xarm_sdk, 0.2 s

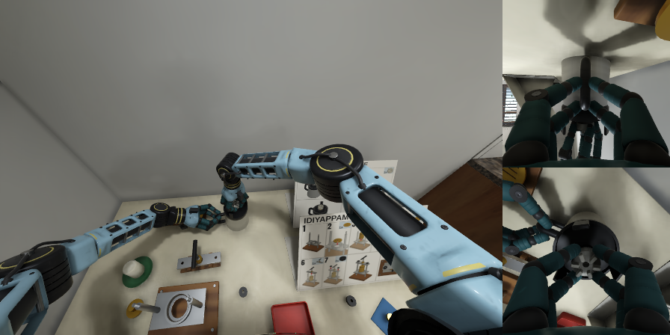R 509 20 137, 0 -1 -100, 56 -83 0, 13, tips 20 -14 129, 19 16 130, -19 12 129, -19 -13 129. L 497 107 68, 14 -85 -50, 99 16 -1, 6, tips 18 10 131, 19 -12 130, -19 -13 130, -19 10 130. Base. Head -6 46. Camera 135 -7 734, 69 -7 -72, -10 -99 0
right.set_servo_cartesian([509.2, 20.2, 137.5, 179.7, 0.3, 33.9])
right.set_gripper_position(102)
right.move_thumb(19.8, -14.0, 128.8)
right.move_index(18.6, 15.6, 129.6)
right.move_middle(-18.6, 12.1, 128.8)
right.move_ring(-18.6, -12.9, 129.1)
left.set_servo_cartesian([496.8, 107.1, 68.0, -179.4, 59.8, 100.0])
left.set_gripper_position(42)
left.move_thumb(18.3, 9.7, 130.8)
left.move_index(18.6, -12.0, 130.3)
left.move_middle(-18.6, -12.7, 130.3)
left.move_ring(-18.6, 9.8, 130.3)
base.move(0.0, 0.0, 0.0)
head.move(-5.8, 45.7)

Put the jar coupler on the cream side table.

right.set_servo_cartesian([508.5, 20.4, 137.7, 179.9, 0.2, 66.6])
right.set_gripper_position(0)
right.move_thumb(18.5, 3.4, 120.3)
right.move_index(18.6, -14.6, 112.3)
right.move_middle(-18.6, -13.5, 113.8)
right.move_ring(-18.6, 14.9, 112.6)
left.set_servo_cartesian([496.8, 106.4, 68.1, -179.9, 60.0, 99.4])
left.set_gripper_position(0)
left.move_thumb(17.8, -16.3, 115.8)
left.move_index(19.6, 30.9, 92.4)
left.move_middle(-18.1, 29.7, 97.8)
left.move_ring(-17.6, -32.3, 89.4)
base.move(-0.1, -0.1, 0.0)
